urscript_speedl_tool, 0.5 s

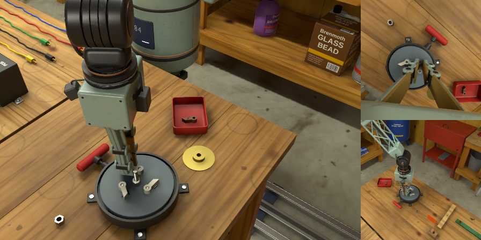R -117 591 469, 0 100 0, 15 0 99, 14. Camera 660, 0 70 71, 100 1 0

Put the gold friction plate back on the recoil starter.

speedl(in_tool([-0.001, 0.000, -0.047, 0.00, 0.00, -0.01]), a=5)
rq_move(228)
